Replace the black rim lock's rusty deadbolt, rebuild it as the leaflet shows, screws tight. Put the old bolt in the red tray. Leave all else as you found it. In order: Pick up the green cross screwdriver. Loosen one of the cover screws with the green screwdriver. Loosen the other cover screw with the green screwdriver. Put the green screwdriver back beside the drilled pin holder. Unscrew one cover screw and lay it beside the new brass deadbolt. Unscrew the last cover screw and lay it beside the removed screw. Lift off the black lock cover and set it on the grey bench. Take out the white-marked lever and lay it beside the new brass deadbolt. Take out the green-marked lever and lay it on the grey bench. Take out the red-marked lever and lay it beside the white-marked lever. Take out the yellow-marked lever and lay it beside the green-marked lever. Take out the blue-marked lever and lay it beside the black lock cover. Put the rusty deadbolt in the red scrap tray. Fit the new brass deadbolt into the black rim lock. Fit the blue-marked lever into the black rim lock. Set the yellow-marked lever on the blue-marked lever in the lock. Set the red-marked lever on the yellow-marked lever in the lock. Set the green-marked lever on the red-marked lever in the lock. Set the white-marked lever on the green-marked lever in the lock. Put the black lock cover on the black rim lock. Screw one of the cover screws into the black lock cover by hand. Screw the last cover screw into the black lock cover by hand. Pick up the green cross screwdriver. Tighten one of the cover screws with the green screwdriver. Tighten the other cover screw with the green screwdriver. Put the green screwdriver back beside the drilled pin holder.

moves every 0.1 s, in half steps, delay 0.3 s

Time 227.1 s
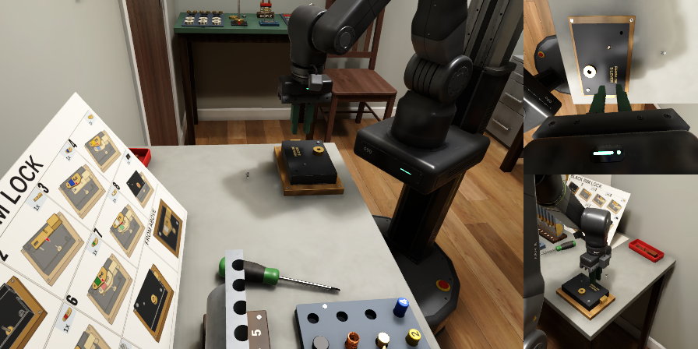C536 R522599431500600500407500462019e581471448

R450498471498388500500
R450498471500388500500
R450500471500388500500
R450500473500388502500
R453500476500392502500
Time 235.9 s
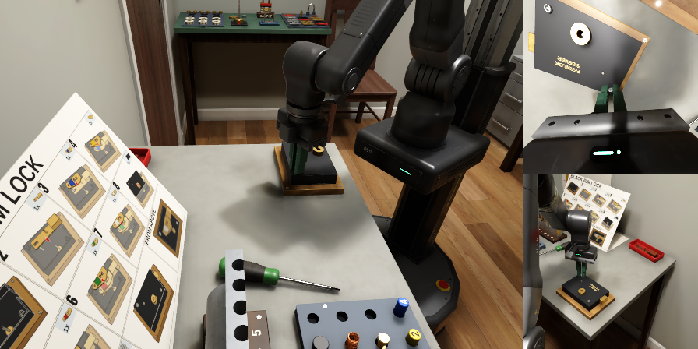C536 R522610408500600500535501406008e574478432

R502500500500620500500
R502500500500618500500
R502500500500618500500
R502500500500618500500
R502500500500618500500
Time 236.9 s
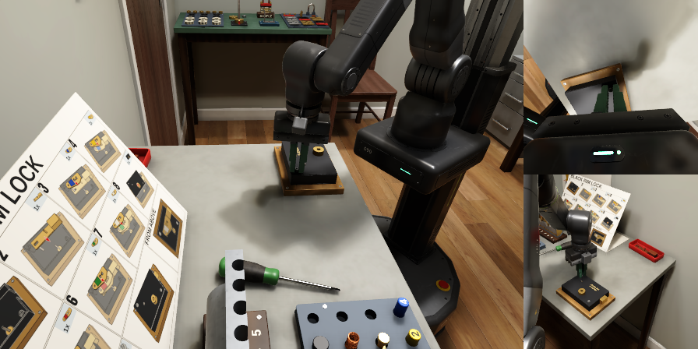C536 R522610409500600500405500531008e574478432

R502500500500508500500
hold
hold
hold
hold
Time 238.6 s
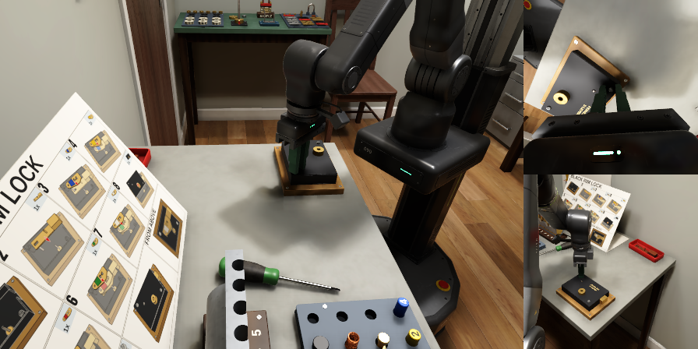C536 R522610408500600500451500413016e574478433

R502498502500388500500
R502498500500388500500
R502500500500390498500
R502500500500390500500
R500498502500390500500
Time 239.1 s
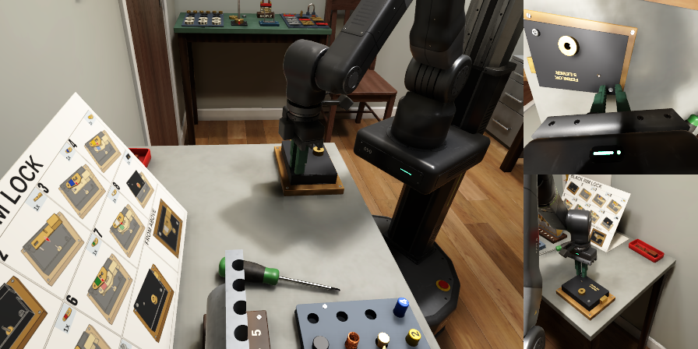C536 R522610409500600500551500414016e574478433

R502498502500390500500
R502498500500388500500
R502500500500388500500
R500498500500390500500
R500498502500390500500
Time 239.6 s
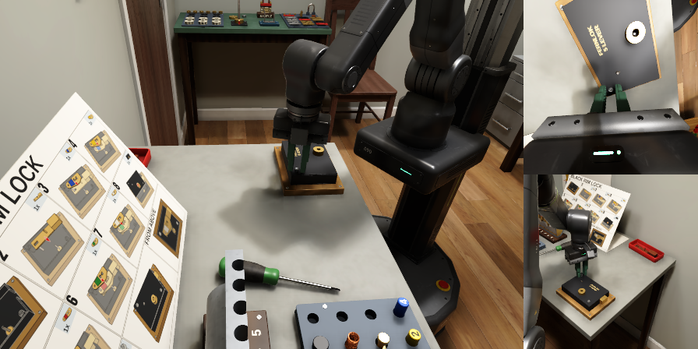C536 R522610409500600500600500501016e574478433

R502498502500390500500
R502500500500390500500
R502500500500388500500
R502500500498388500500
R502500502498390500500
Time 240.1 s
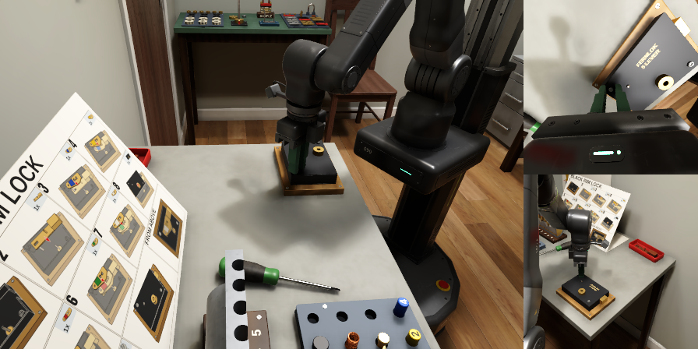C536 R522610409500600500550500587016e574478433

R502500502500398500490
R502498500500436500500
R502498500500476500500
hold
R500498500500508500500
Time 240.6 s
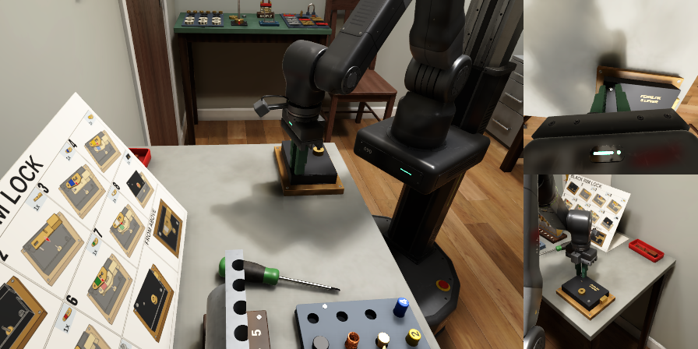C536 R522610409500600500455500590015e574478433

R500498500500552500497
R500498500500596502500
R500498500500614502500
R500498500500618500500
R500498500500620500500
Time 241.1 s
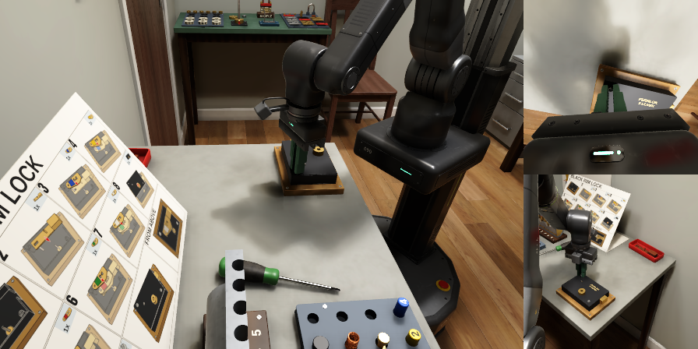C536 R522610409500600500476500597008e574478433

R502498500500618502500
R502498502500618502500
R502498502500618500500
R502498502500618500500
R502498502500620500500
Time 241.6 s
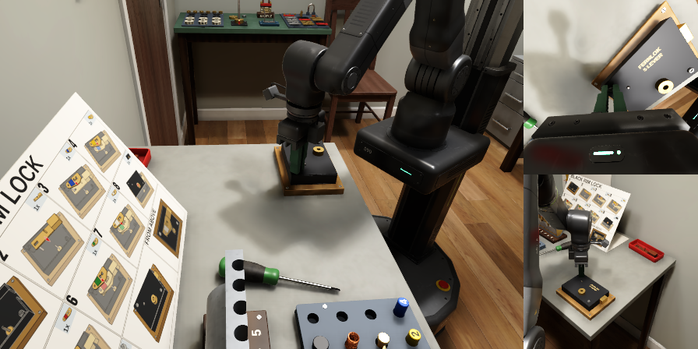C536 R522610408500600500576500565008e574478433

R502498502500620500500
R502498502500618500500
R502498502500618500500
R502498502500618500500
R502498502500618500500
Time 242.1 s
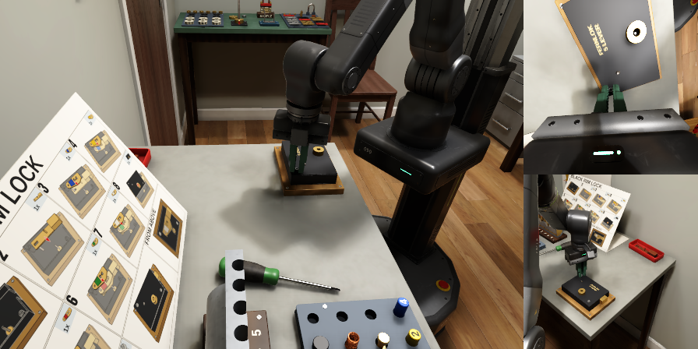C536 R522610408500600500591500459008e574478433

R502498500500620500500
R502498500500620500500
R502498500500618500500
R502498500500618500500
R502498500500618500500
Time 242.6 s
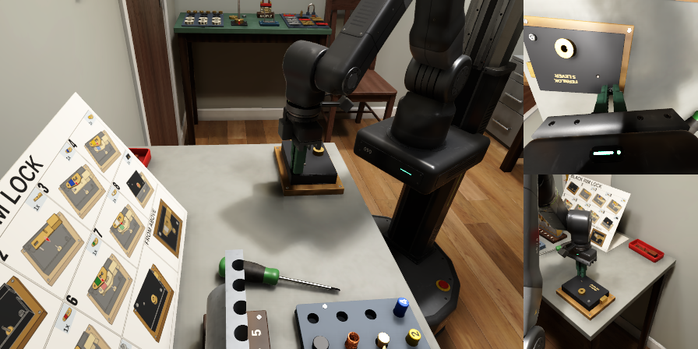C536 R522610409500600500503500400008e574478433

R502498500500618500500
R502498500500620500500
R502498500500620502500
R502498500500618502500
R502498500498618500500
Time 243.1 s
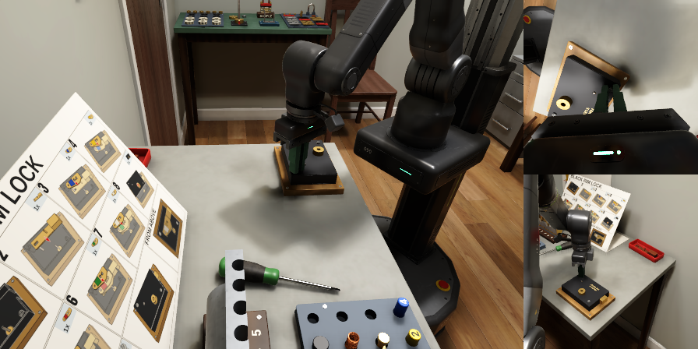C536 R522610409500600501411501454008e573479432

R502496500498610500508
R502496500500572500500
R502496500500530502500
R502498500
R502500500500500500500
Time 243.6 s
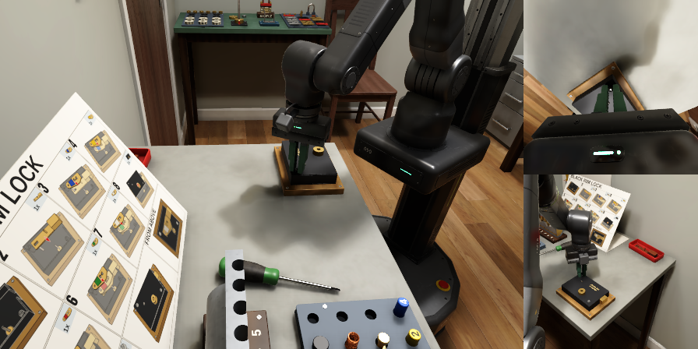C536 R522610409501600500416501554009e574478433

hold
hold
hold
hold
R502498502500454500500
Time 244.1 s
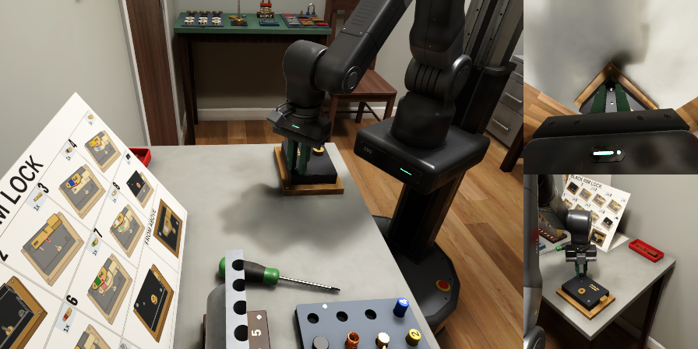C536 R522610408500600500420500559016e574478433

R502498502500408500500
R502498502500392500500
R502498500500390500500
R502498500500388500500
R500498502500390500500
R500498502500390500500
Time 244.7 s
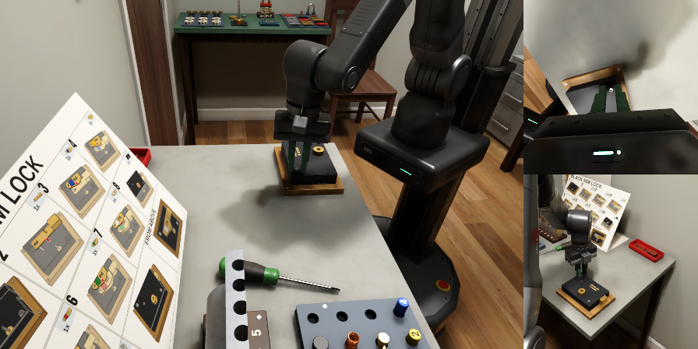C536 R522610408500600500401500488016e574478433

R502498500500390500500
R502500500500390500500
R502500502500390500500
R502498502500390500500
R502498500500390500500
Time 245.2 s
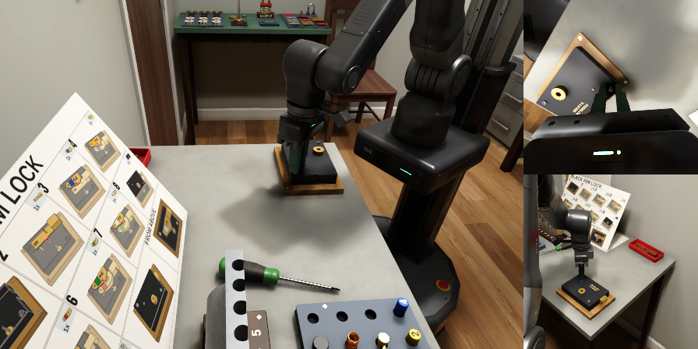C536 R522610408500600500460500408016e574478433

R500500500500390500500
R500500500500388500500
R502498502500388500500
R502498502500390500500
R502498500500390500500
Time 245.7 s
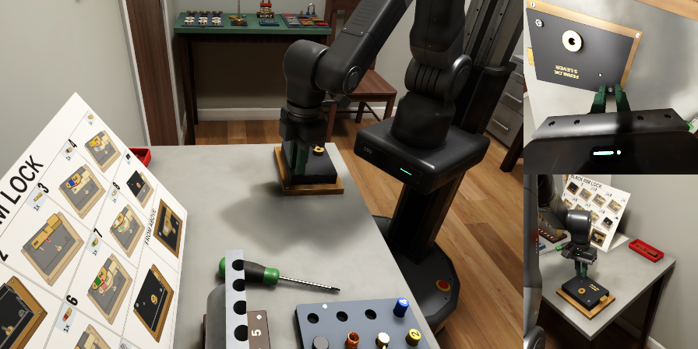C536 R522610408500600500560500420016e574478433

R502498500500390500500
R502498500500390500500
R502500502500390500500
R502500502500390500500
R500498500500390500500
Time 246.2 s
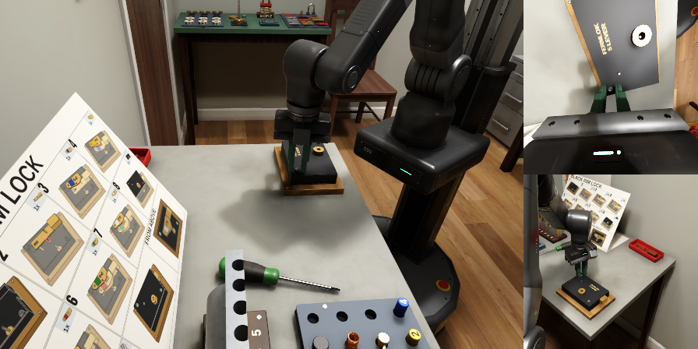C536 R522609408500600500599500511016e574478433

R500498500500390500500
R502500502500390500500
R502500502500390500500
R502500500500390500500
R502500500500390500500
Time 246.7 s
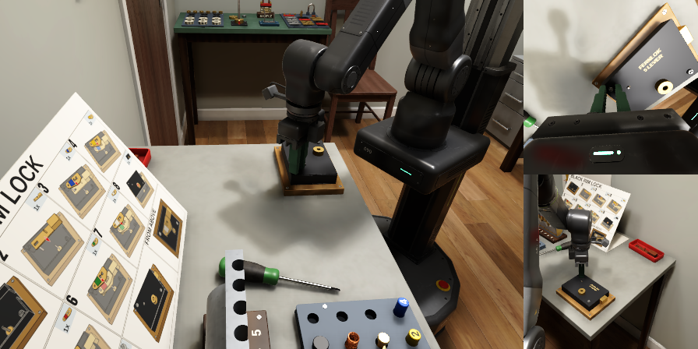C536 R522610409500600500541500591016e574478433

R502500500498396500490
R502498502498436500500
R500498502500478500500
hold
hold
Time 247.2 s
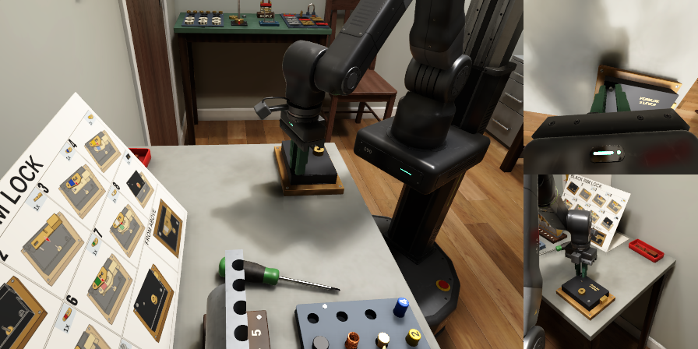C536 R522610409500600500454500589015e574478433

hold
R502498500500508502500
R502498500500550502500
R502498500500594500500
R502498500500614500500
R502498500500618500500
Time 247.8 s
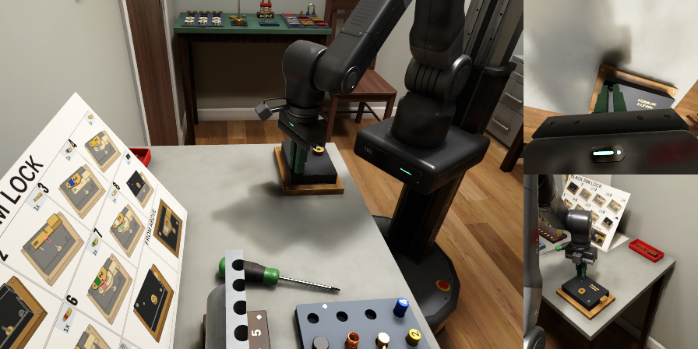C536 R522610409500600500459500591008e574478433

R502498500500618500500
R502498500500620500500
R502498502500620500500
R502498502500618500500
R502498502500618500500
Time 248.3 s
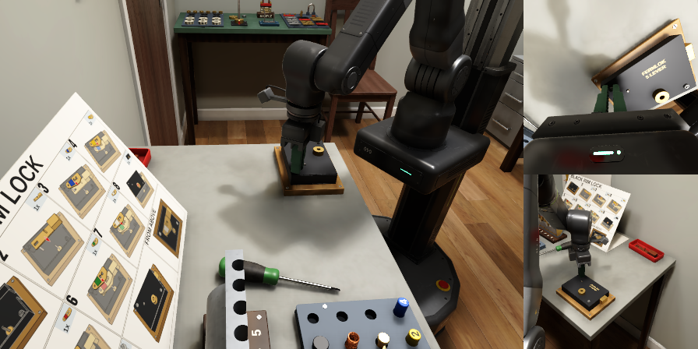C536 R522610408500600500561500580008e574478433

R502498502500618500500
R502498502500618500500
R502498502502618500500
R502498502502620500500
R502498500500620500500
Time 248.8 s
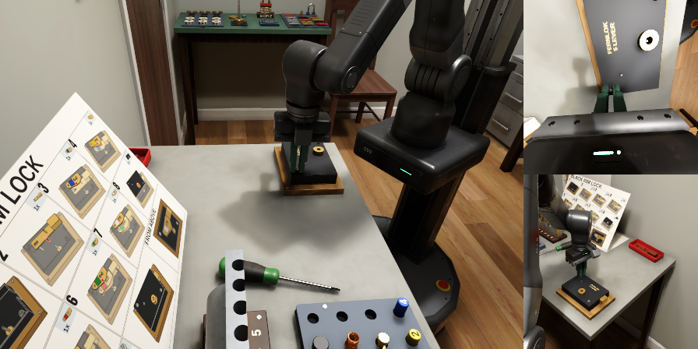C536 R522610408500600500598500480008e574478433

R502498500500618500500
R502498500500618500500
R502498500500618500500
R502498500500618500500
R502498500500618500500
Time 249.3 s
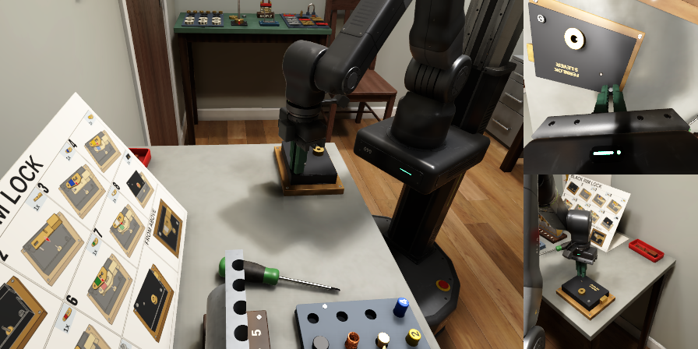C536 R522610409500600500524500403008e574478433

R502498500500620500500
R502498500500620502500
R502498500500618502500
R502498500500618500500
R502498500498618500500
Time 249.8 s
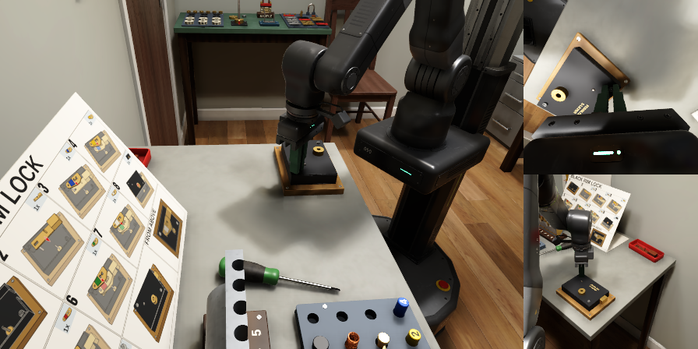C536 R522610409500600501423501436008e574478432

R502498500500618502500
R502498500500612500508
R502498500500572500500
R502498500500530500500
hold
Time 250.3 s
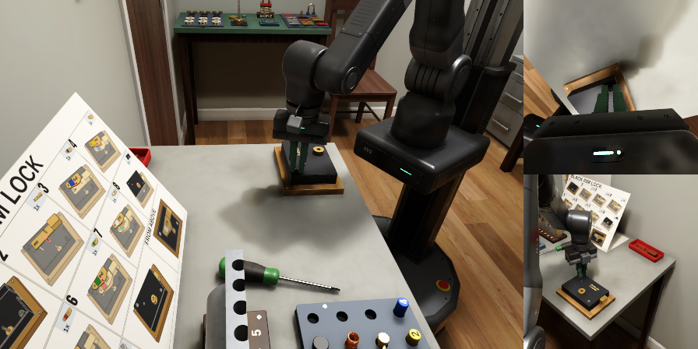C536 R522610409500600500409500540008e574478433

hold
hold
hold
hold
R502498502500454500500
R502496500500408500500
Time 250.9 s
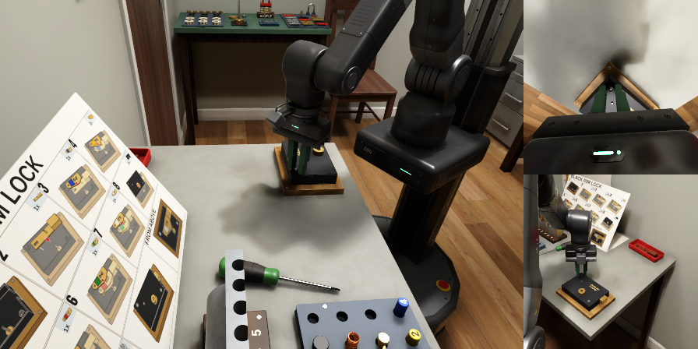C536 R522610408500600500420500560016e574478433

R502498500498390500500
R500498500498388500500
R500498502500390500500
R502498502500390500500
R502500502500390500500
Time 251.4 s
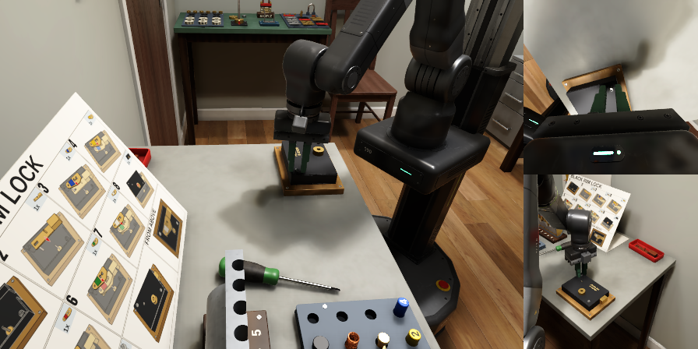C536 R522610408500600500401500489016e574478433

R502500500500390500500
R502500500500388500500
R502498500500388500500
R502498502500390500500
R502498502500390500500
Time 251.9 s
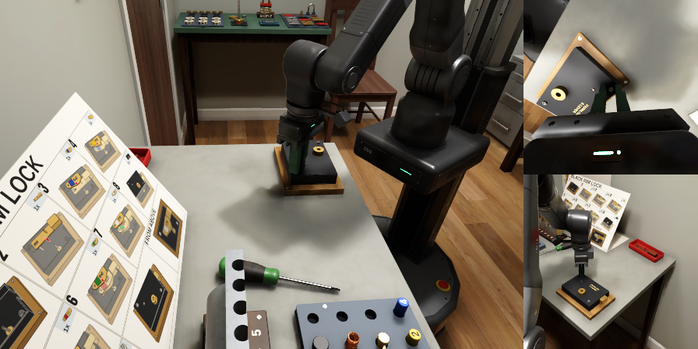C536 R522610408500600500460500408016e574478433

R500498502500390500500
R500498500500390500500
R502500500500390500500
R502500500500390500500
R502500502500388500500
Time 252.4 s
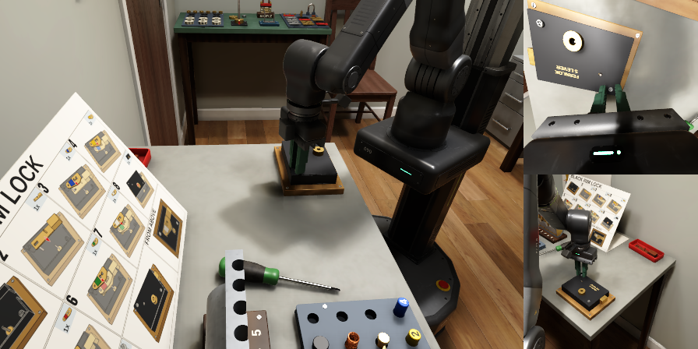C536 R522609409500600500559500419016e574478433

R502498502500388500500
R502498500500390500500
R502498500500390500500
R502500500500390500500
R500500502500390500500
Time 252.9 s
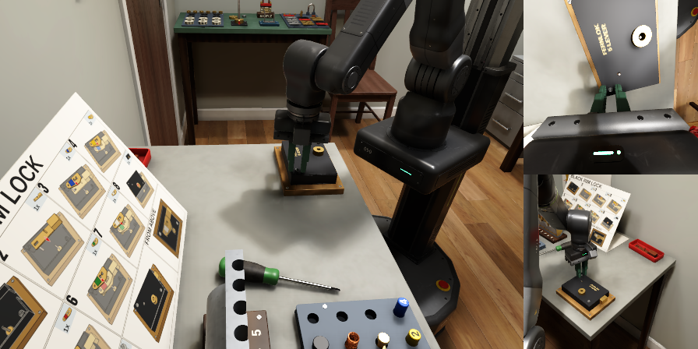C536 R522610409500600500599500511016e574478433

R500498502500390500500
R502498500500388500500
R502500500500388500500
R502500500500390500500
R502500502500390500500
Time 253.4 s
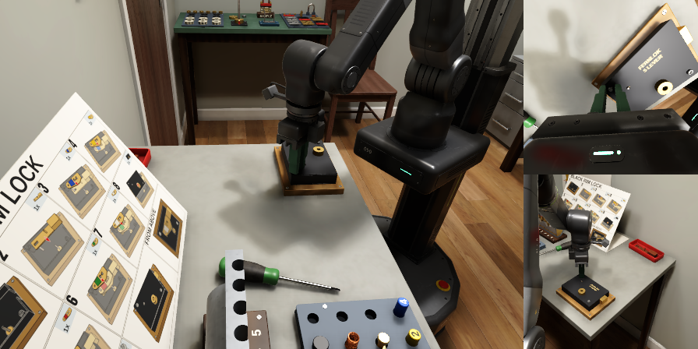C536 R522610408500600500540500592016e574478433

R502498502498398500491
R502498502498436500500
R500498500500476500500
hold
hold
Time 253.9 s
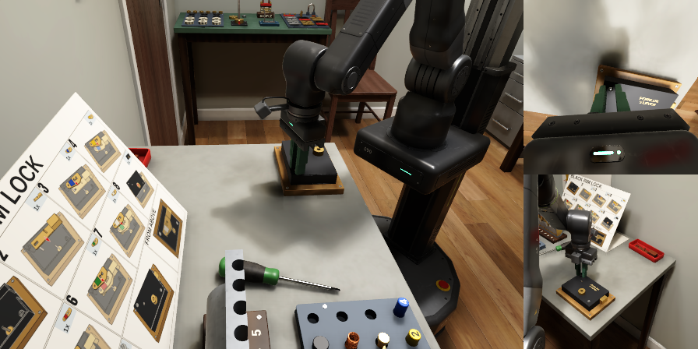C536 R522610409500600500454500589016e574478433

hold
R500500500500510502497
R500500500500550502500
R502500500500594500500
R502500500500614500500
R500500500500618500500
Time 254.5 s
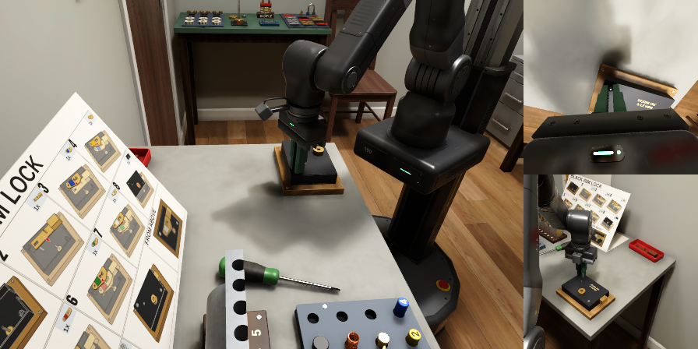C536 R522610409500600500459500591008e574478433

R500500500500620500500
R502498500500620502500
R502498502500618502500
R502498502500618500500
R502498502500618500500
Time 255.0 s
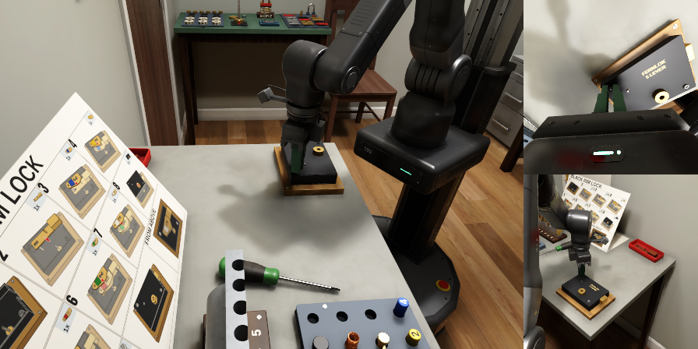C536 R522610408500600500561500580008e574478433

R502498502500618500500
R502498502500620500500
R502498502500620500500
R502498502500618500500
R502498502500618500500
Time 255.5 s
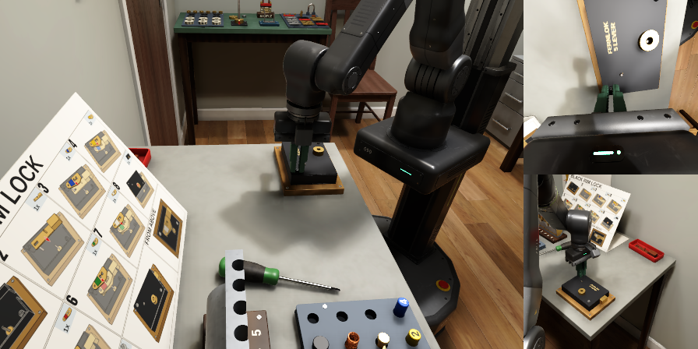C536 R522610408500600500598500480008e574478433

R502498502500618500500
R502498500500618500500
R502498500500620500500
R502498500500620500500
R502498500500618500500
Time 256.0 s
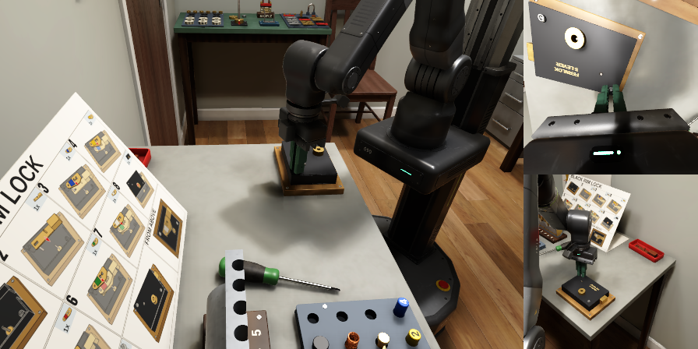C536 R522610409500600500525500403008e574478433

R502498500500618500500
R502498500498618500500
R502498500498618500500
R502498500500618500500
R502498500500620500500
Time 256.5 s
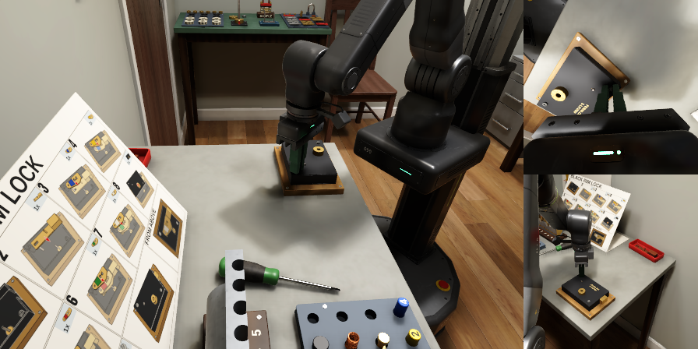C536 R522610409500600501424501436008e574478433

R502498500500620502500
R502498500500610502508
R502498500500572500500
R502498500500530500500
hold
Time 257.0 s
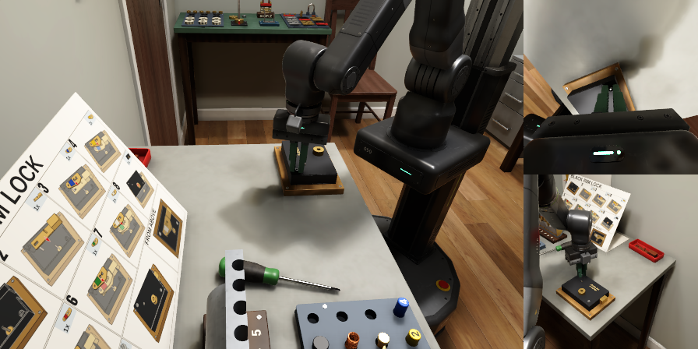C536 R522610409500600500408500540008e574478433

hold
hold
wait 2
R502480500
R500462498500498500500
R496450489500490500500
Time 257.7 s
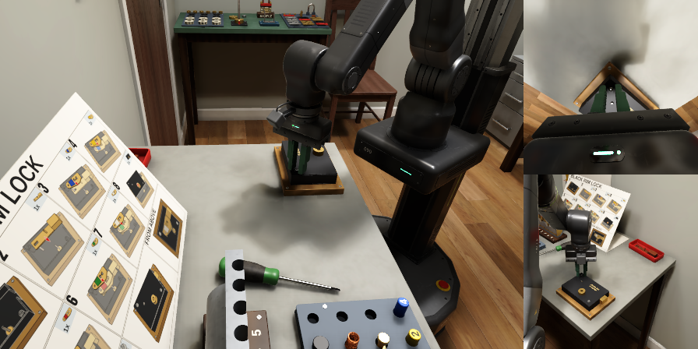C536 R522610409500600500420500560016e574478433

R490450476500476500534
R478466452500454500500
R465484427500432500500
R455496405500412500500
R449498392500398500500
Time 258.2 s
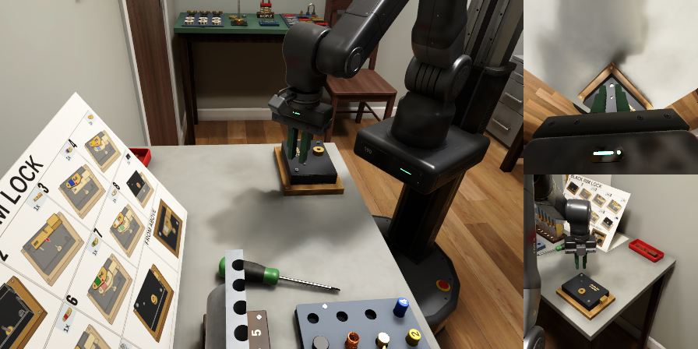C536 R520599404500600500413500548016e578476435

R446500386500392500500
R444500385498390500500
R446498386498390500500
R448498388498392500500
R452500399498402500500
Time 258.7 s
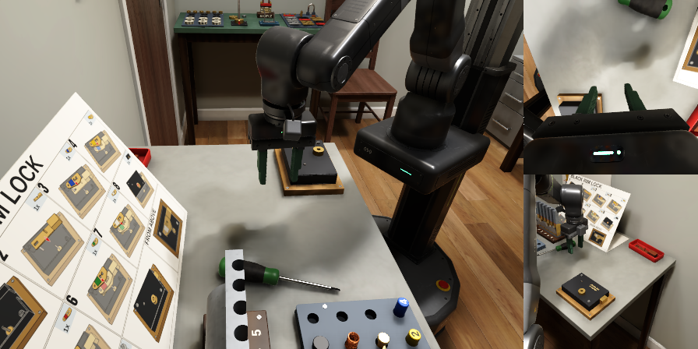C536 R507598376500600501408500462050e568488418

R458504414498416500500
R470520438500438502500
R482538461500462502500
R493542483498482500500
R497536495498494500500
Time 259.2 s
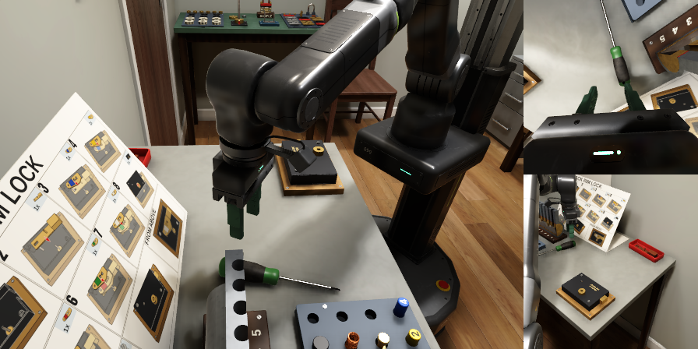C536 R494599349501600500473501404050e559506402

R500522502
hold
hold
hold
hold
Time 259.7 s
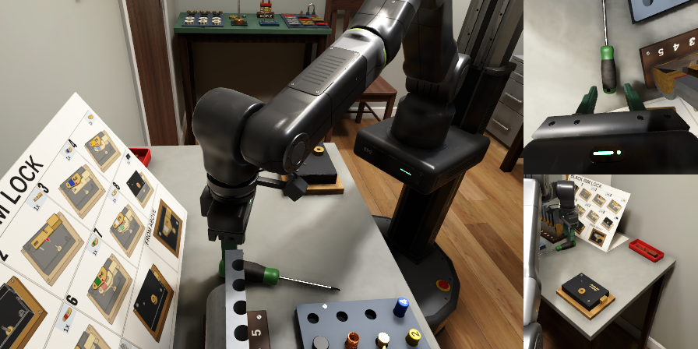C536 R492609345500600500485500401050e557511399

hold
R501496504
hold
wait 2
R500512502
R500526502
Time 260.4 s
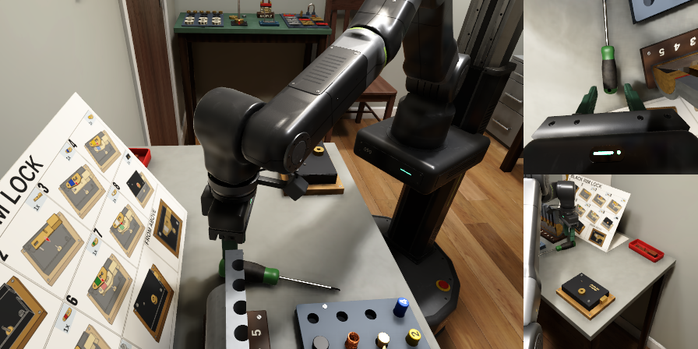C536 R492608345500600500485500401050e557510399

R500542502500502500500
R499550504
R499546504500502502500
R501532504
R502516502500502500500
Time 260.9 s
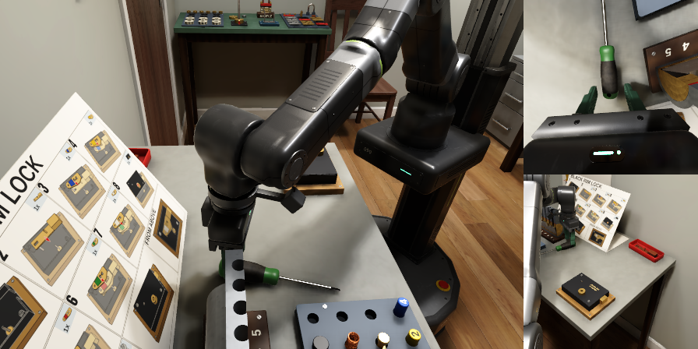C536 R492617345500600500484500401050e555514397

hold
hold
R502498502498500500495
hold
R500498502500500500495
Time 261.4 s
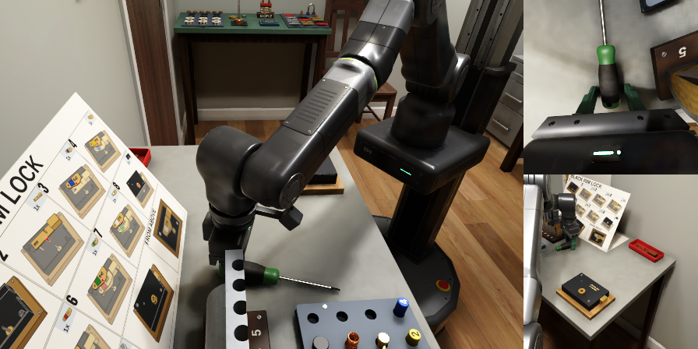C536 R491622346500600500483500402050e554516396

hold
R502498502500500500495
hold
R500498500500500500495
R500498500
hold
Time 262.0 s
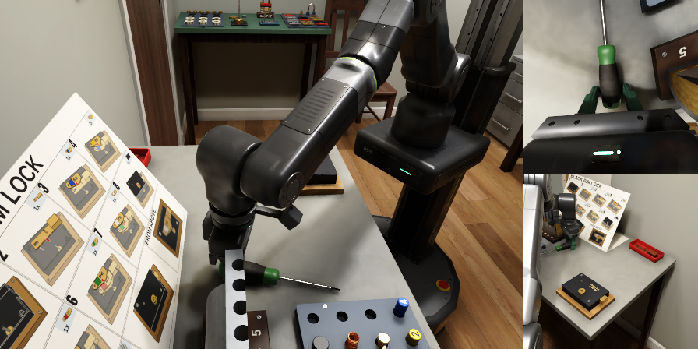C536 R492622346500600500483500402045e554516396

R502498502500500502495
hold
R502498502500500500495
hold
hold
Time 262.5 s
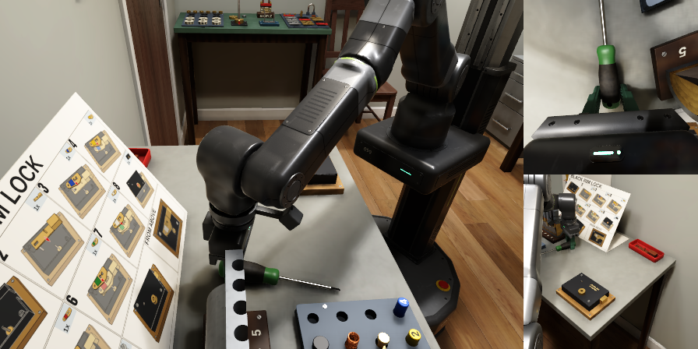C536 R491622346499600500483500402035e554516396

hold
R500498502500500500495
hold
R500498502498500500504
hold
R502498502500500500500
R502494500
R502482500
